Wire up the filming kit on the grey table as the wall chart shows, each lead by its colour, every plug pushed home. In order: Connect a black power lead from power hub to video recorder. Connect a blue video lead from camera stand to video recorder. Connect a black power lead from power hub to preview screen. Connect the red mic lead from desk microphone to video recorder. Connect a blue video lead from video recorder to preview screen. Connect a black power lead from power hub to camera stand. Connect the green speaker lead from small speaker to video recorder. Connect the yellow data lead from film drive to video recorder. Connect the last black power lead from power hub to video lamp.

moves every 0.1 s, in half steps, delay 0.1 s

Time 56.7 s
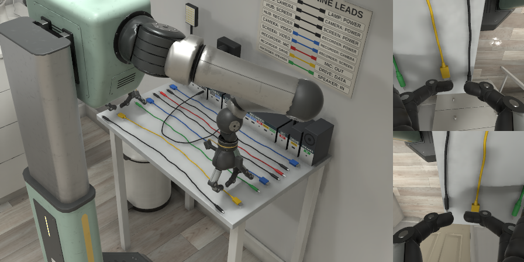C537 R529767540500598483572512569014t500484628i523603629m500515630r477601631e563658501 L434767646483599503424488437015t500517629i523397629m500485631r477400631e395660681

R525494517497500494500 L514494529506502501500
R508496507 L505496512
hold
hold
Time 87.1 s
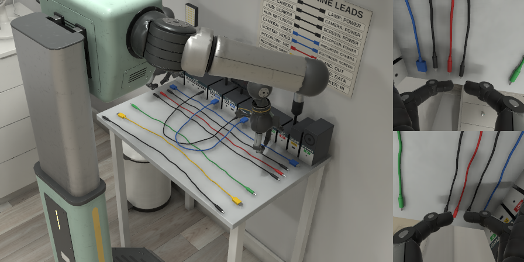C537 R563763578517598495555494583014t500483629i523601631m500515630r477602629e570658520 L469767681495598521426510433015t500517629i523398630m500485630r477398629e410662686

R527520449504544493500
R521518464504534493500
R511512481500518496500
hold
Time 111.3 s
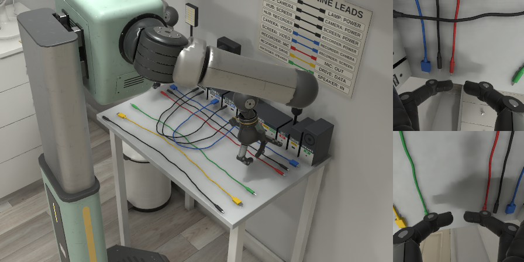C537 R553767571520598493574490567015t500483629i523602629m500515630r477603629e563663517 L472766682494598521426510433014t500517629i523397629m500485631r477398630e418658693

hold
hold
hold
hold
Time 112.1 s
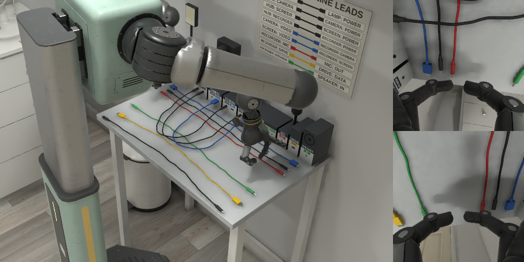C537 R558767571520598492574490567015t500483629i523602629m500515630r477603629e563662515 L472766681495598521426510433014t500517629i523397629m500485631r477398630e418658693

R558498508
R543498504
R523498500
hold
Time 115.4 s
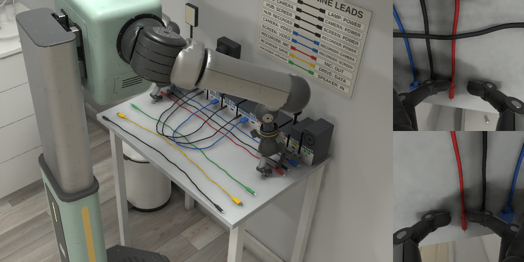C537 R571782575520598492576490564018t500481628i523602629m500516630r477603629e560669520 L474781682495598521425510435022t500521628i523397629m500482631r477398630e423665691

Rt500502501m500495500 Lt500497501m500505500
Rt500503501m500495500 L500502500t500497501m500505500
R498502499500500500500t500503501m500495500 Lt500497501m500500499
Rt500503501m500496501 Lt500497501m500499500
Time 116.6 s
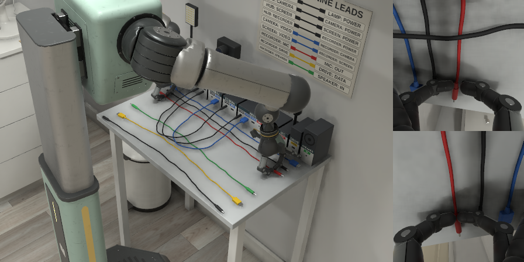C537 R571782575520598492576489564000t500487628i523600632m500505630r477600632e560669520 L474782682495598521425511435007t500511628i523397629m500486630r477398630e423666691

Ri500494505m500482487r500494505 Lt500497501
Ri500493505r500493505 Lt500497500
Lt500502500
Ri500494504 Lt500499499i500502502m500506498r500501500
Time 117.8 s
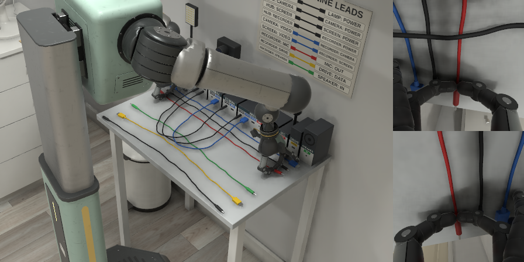C537 R571781575521598493576489564000t500488628i523587641m500505631r477587641e561668519 L474781683495598521425511435000t500507628i523409639m500490629r477409639e422665691

R499464496t500510495i500494503m500484490r500497502 L499464498t500496498i500504503m500507497r500502501
R501456496t500506497m500490494r500496502 L499458498i500504502
R499464498i500497501 L499464498m500508496r500501501e500480506
R499480498t500506497i500497501r500499500 L498480499t500495497i500501500r500503502
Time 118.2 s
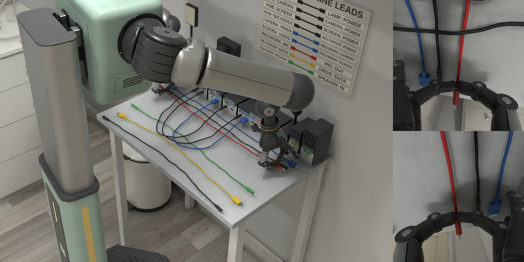C537 R571773575520598493576489564000t500488629i523580644m500505631r477583643e562664517 L474773682495598521425511435000t500507628i523414642m500490630r477412641e421661693

R501494498r500499500 L500494500i500502501
Rr500498501 Li500504502r500501500
hold
Rr500497501 Lr500500499
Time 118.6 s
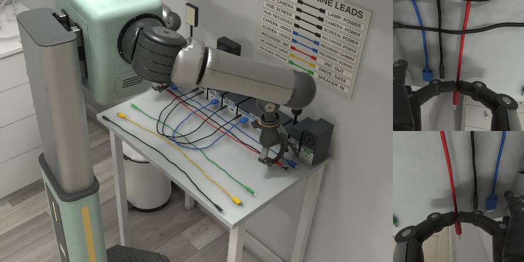C537 R571772575520598492576490564000t500488629i523578645m500505631r477581644e562664517 L474772683495598521425511434000t500507628i523417643m500490630r477415642e421660693

R496498493 Li500503501r500503502
R484494483 Lr500505503
R469488470500496500500e505492476 L495496495
R450482455500488500500t500507496m500488492e507486462 L485490485i500502501r500502501
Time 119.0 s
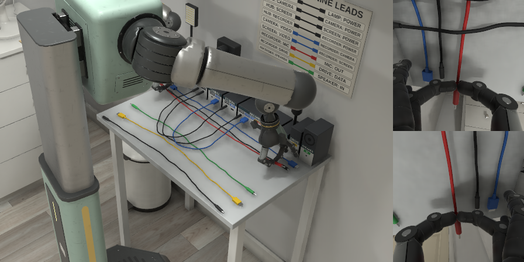C537 R568771573520598492576489564000t500488629i523578645m500505631r477578645e563663515 L474772683495598521425511434000t500507628i523421645m500490630r477417643e421660693

R437478443501478502500t500509495m500486491e507484448 L471484471500504500500
R425476435501470502500t500510494m500485489 L454478456498512499500
R418476429501466502500t500511494m500483488 L443474444497522497500
R416476428501466502500t500512493m500481486 L434472433497528497500t500493496m500510494r500501500
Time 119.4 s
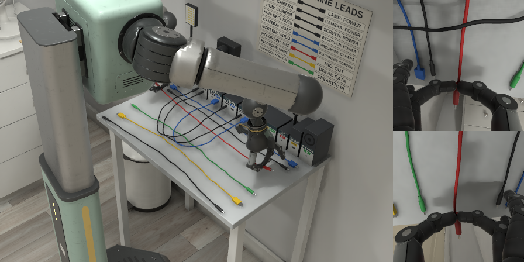C537 R556767563520598496566490575000t500488629i523578645m500505631r477578645e564661505 L469769677496598521422510438000t500507628i523422645m500490630r477418644e416659693

R416476430501466502500t500513492m500480485e496490441 L429470428496530499500t500492495m500512493
R417474433501466504500r500499500e495488445 L430468426496532499500t500491494m500514491
R422470436501466504500t500511494m500482488e492488446 L437468430496530499500t500490494m500516490r500502501
R434460446501468502500t500508496i500499500m500487492r500499501 L451466445496528499500t500490493m500517489r500503501
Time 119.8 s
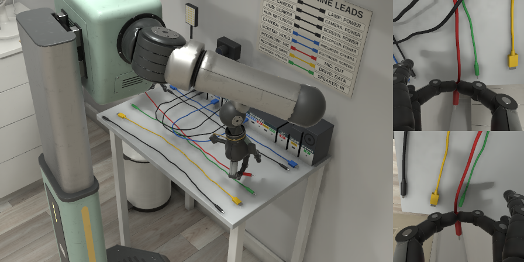C537 R536761546518598503542490590000t500489629i523578645m500505631r477578645e562658488 L452762660503598518409510459000t500507628i523423645m500490630r477419644e400655692

R457454469501468504500t500506496m500489493 L479466463498528499500t500493496i500501500m500512494
R499460516498462508500t500507496m500488492 L529476477498536499500t500494497m500510495r500503501
R537472558496454513500i500501500m500487492 L577482478498544499500t500495497m500509495
R557490585496448515500t500509495m500485490 L600480468498550501500t500494496i500499500m500510494e606516515
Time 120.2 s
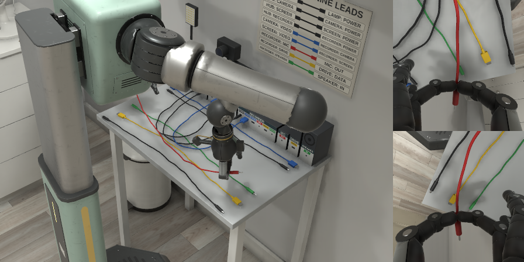C537 R530753545513599507515491598000t500488629i523576645m500505632r477577646e562653485 L452756652508598515402511483000t500507629i523424646m500490630r477423645e404655693

R563504593496446515500t500510494m500483489r500500499 L602474454498554501500t500495497m500509495e616512510
R564512591496444515500t500511493m500482487 L594468448498554499500e612502501
R562516590496444515500t500512492m500480485 L588472446498554499500r500499500e613484497
R558524587496446515500t500513491m500479484 L592488453498556499500t500493496m500511494e603486490
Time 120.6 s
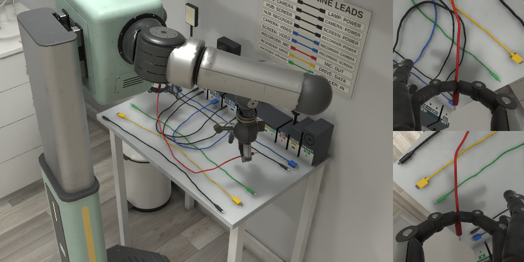C537 R544754565497600505475494597000t500488629i523578645m500505632r477577645e565651500 L474750643513599509403511523000t500507629i523422646m500490630r477423645e429655693

R560530588498446516500r500501500 L602500462496556499500t500492495m500513492e587498481
R563536586498448514500 L607510468496554499500t500491494m500515491e577506478
R563542585497456510500 L608516472498552499500t500490493m500517489
R558550575499476504500 L607522476498542499500t500488492m500519488
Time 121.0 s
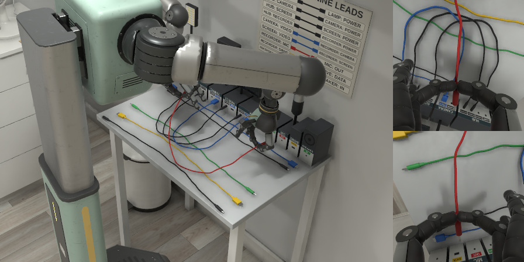C537 R558761584485599499440492580000t500489629i523578645m500505632r477578645e564654525 L497751634515599502421511561000t500507629i523423646m500490630r477422645e448656688

R550550564 L603528481498530499500m500519487
R540544543 L594538489
R526530524 L580542498
R510514507 L552538507501500498500
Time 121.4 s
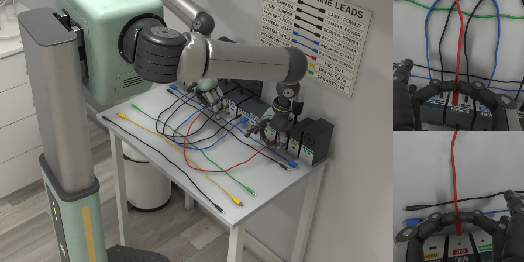C537 R568772597483599497435491576000t500489629i523578645m500505632r477578645e557660541 L519759631515599498434511574000t500506629i523423646m500489631r477422645e461660681

Rt500509494i500499500m500484489r500499501 L530528511
Rt500507496m500489493 L510514507
R499498498r500499500 Lt500490493m500516489r500501500
Lt500494496i500501500m500511494r500502500
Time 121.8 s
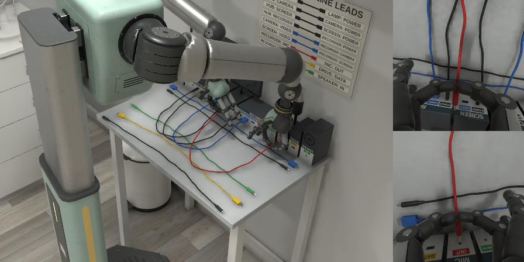C537 R569773597484599497435491576000t500488629i523577645m500505632r477577646e557661541 L525764633515599498434512574000t500506629i523423646m500489631r477422645e463663679

Ri500501500 Lm500509495r500501500
R500500500
R505502504498502501500 Li500499500r500499500
R509504507497502503500
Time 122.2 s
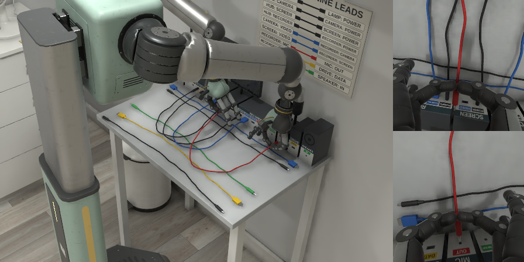C537 R569773597484599498435491576000t500488629i523577645m500505632r477577645e557661541 L525764633515599498434512574000t500507629i523424646m500489631r477424645e463663679

R507502506
R503500503
R502500501
R502500499
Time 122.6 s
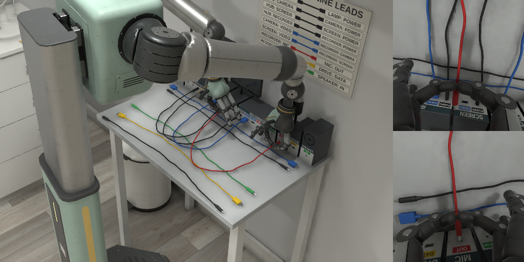C537 R571774599482598496436491577000t500488629i523578645m500505632r477577645e554662546 L525764633516599498434512574000t500507629i523422646m500489631r477423645e463663679

R502498501
R501496502
Rm500488492r500501500
R500498500t500508495m500486491
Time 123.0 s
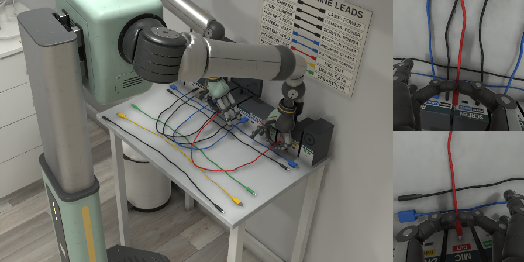C537 R572774599482598496436492577000t500488629i523578645m500505632r477577645e554663547 L525764633516599498434512574000t500507629i523422646m500489631r477423645e463663679

Rt500510494m500484489
Rt500511493m500482487
R500496500501500498500t500513492m500480485
R500498500507498491500t500513491m500479483
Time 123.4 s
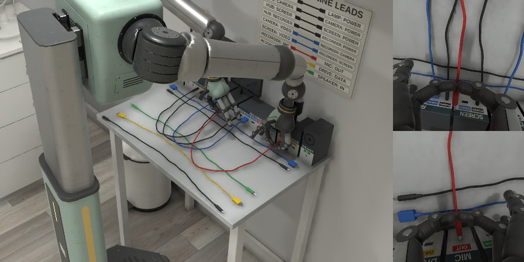C537 R572774599483598496436492577000t500488629i523578645m500505632r477578645e554663547 L525764633516599498434512574000t500507629i523422646m500489631r477423645e463663679

R500498500513496485500
R502496501518496482500t500513491e528486454
R501494502515496485500
R504492507509498492500
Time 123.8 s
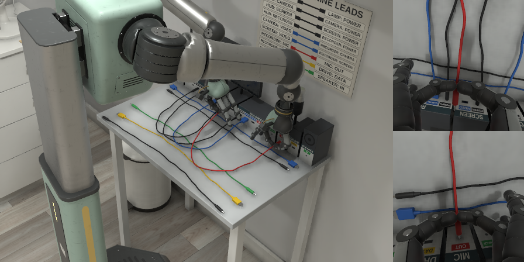C537 R572775600493600504433492574000t500489630i523578645m500505632r477578645e559660537 L525764633516599498434512574000t500507629i523422646m500489631r477423645e463663679

R507494510
R509492513
R509492513
R513492514
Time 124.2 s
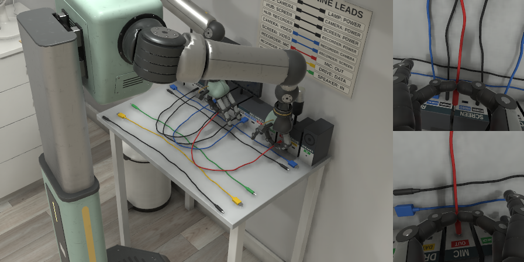C537 R573775601494600506433492574000t500488630i523578645m500506632r477578645e559660538 L525764633516599498434512574000t500507629i523422646m500489631r477423645e463663679

R517492515
R518492518
R517492515
R515492515
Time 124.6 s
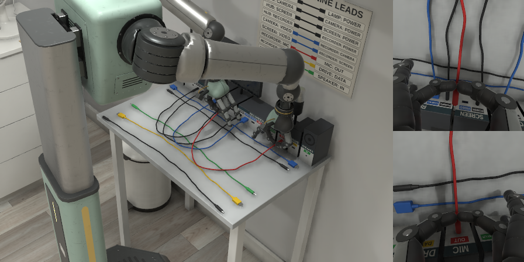C537 R574774601494600506433492574000t500488630i523578645m500506632r477578645e558660539 L525764632516599498434512574000t500507629i523422646m500489631r477423645e463663679

R513494514
R508496508
R501496502
R499498498
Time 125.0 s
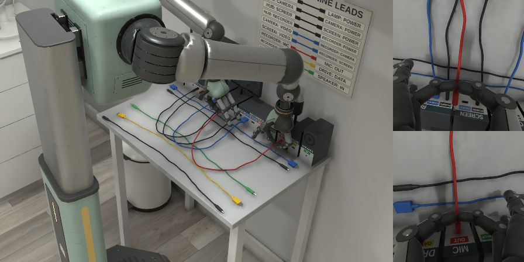C537 R574774601495600506433492574000t500488630i523578645m500506632r477578645e558660538 L525764633516599498434512574000t500507629i523422646m500489631r477423645e463663679

R495498496
R495498496
Rm500478484
Rt500510494i500499500m500484489r500499500
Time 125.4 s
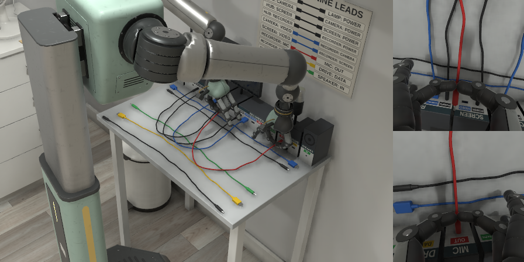C537 R574775601495600507433492574000t500488630i523578645m500506632r477578645e559660537 L525764633515599498434512574000t500507629i523422646m500489631r477423645e463663679

Rt500507496m500487492
Rt500507495i500501500r500501500
Rt500504496i500509496m500494494r500509496
Rt500498498i500514493m500504497r500517491
Rt500495499i500518489m500509498r500522486
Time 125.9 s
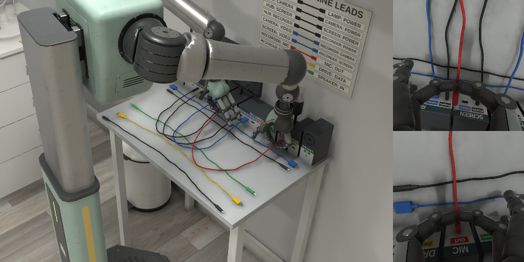C537 R574774601495600507433492574000t500488630i523581644m500506632r477581644e559660537 L525764633516599498434512574000t500507629i523422646m500489631r477423645e463663679

Rm500510499r500518487
Ri500512491m500508501r500510492
Ri500509493m500503500r500504496
Rm500501500r500504496
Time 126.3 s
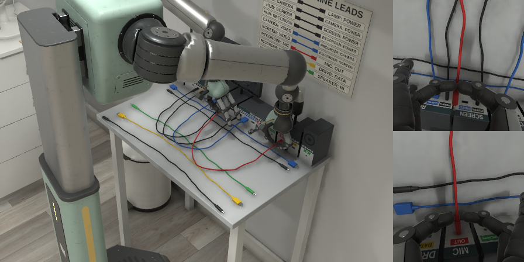C537 R573775601495600507433492574014t500484629i523598633m500515630r477599632e559660537 L525764633516599498434512574000t500507629i523422646m500489631r477423645e463663679

R497494497r500504496
R493478494r500503498
R489462488500504500500
R481458480501516498500r500504496
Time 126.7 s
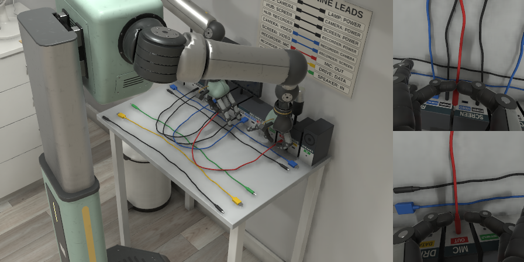C537 R573772600495600507433492574015t500483629i523603629m500515630r477600631e561658534 L525764633516599498434512574000t500507629i523422646m500489631r477423645e463663679

R475462470501530496500r500502498
R476466468502544494500
R480472469500554494500
R482478468500558494500
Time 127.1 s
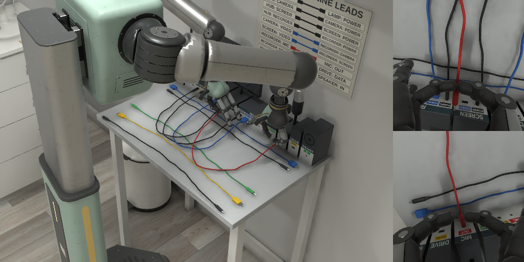C537 R568764595501600508454493589015t500483629i523603629m500515630r477603629e564656523 L525764633516599498434512574000t500507629i523422646m500489631r477423645e463663679

R485480465500560494500e505500468 L504498495498500501500
R490484462500558494500e503500474 L518498480495500505500
R494488461500558492500e502502478 L536498460492502512500
R500496456500560492500 L560502442488502521500
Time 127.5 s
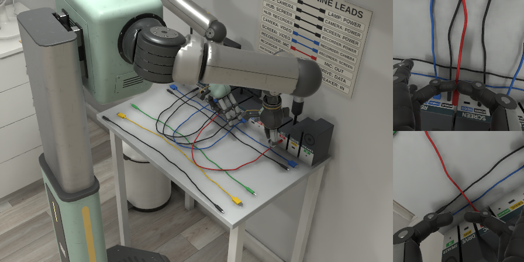C537 R566760587509599506497494600015t500483629i523603629m500515630r477603629e565656516 L528764630513599495434512574000t500507629i523422646m500489631r477423645e469663675

R504502457500558494500 L577508434483500524500i500499499m500510494
R507506462500554494500 L579520441483500522500e593508391
R507508469500550494500 L570530458489500518500i500500499e588498381
R506514471500550494500 L557532481493500509500e564500398
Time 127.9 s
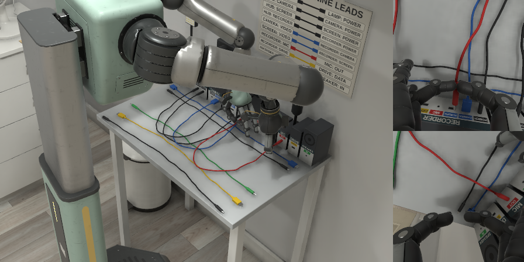C537 R567761578516599501538493592015t500483629i523603629m500515630r477603629e564659512 L544767617495599484433509573000t500507629i523422645m500489631r477423645e488664652

R508518473500552494500 L539530503t500493495m500512493
R505520481500548494500 L518520511
R503520488500540494500 Lt500494496m500510494
R501512496499526496500
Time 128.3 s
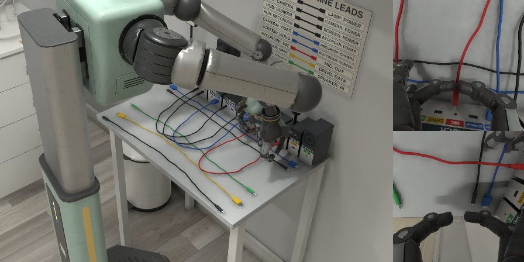C537 R570765573519598495569490572015t500483629i523603629m500515630r477603629e563663512 L552773616493598482432508573000t500507629i523423645m500489631r477423645e493666642

R499504498
L496498499
R498498499
hold
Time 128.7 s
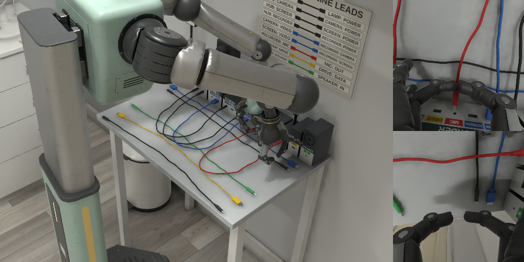C537 R570767572520598493574490566015t500483629i523603629m500515630r477603629e563664513 L552773616493598482432508573000t500507629i523423645m500489631r477423645e493666643

hold
L495498503
R497496503 L495498505
hold
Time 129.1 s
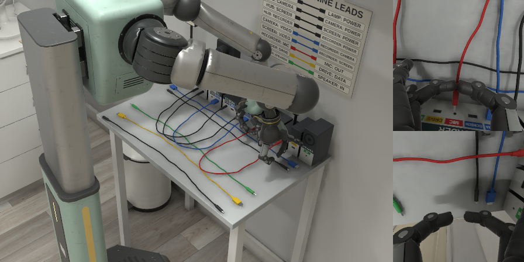C537 R570767573520598493574490567015t500483629i523603629m500515630r477603629e563664513 L551773616493598482432508573000t500507629i523423645m500489631r477423645e492666643

hold
R496498501 L499498504500502500500
L502500509498502499500
L502502509
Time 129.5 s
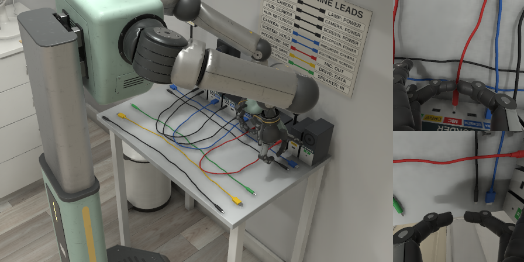C537 R570767573520598493574490567015t500483629i523603629m500515630r477603629e563664513 L552773617493598482433509574000t500507629i523423645m500489631r477423645e493666642

L500502506
L501500504
L501500504
L501498502
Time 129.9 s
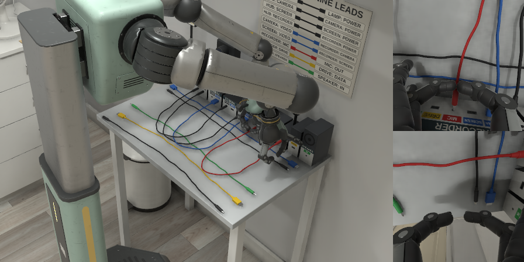C537 R570767573520598493574490567015t500483629i523603629m500515630r477603629e563664513 L553774618493598481433509574000t500507629i523423645m500489631r477423645e493666640

L501496504
hold
Lt500493495m500512493
Lt500492495m500514492
Lt500491494m500515491
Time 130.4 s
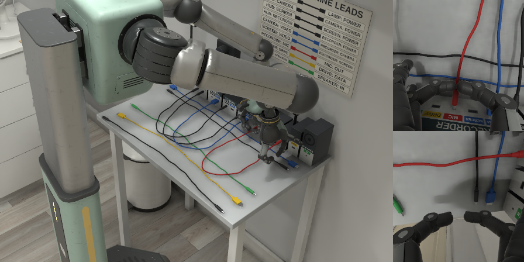C537 R570767573520598493574490567015t500483629i523603629m500515630r477603629e563664513 L553774619493598481433509574000t500507629i523423645m500489631r477423645e494666640

L497498503502500499500t500489492m500518488
L497498503506502493500t500488491m500520486
L499496504512502487500
L498496506516502482500
L500496506515500483500
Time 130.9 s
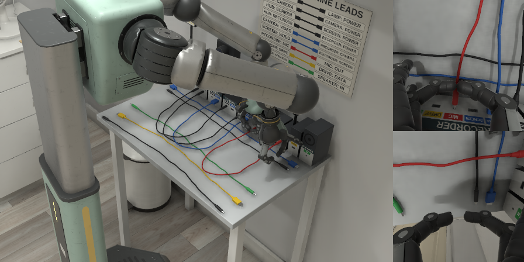C537 R570767573520598493574490567015t500483629i523603629m500515630r477603629e563664513 L554774619499599488435509575000t500506629i523423645m500489631r477423645e491666646

L504494507509500490500
L507494510504500495500
L509494511
L511494513
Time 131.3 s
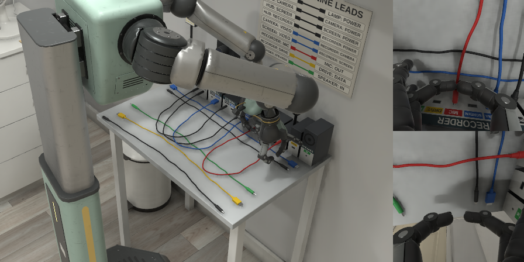C537 R570766573520598493574490567015t500483629i523603629m500515630r477603629e563664513 L554774620505600493436509576000t500506629i523423645m500489631r477423645e490665648

L512492516
L512492518
L515494521
L517494521
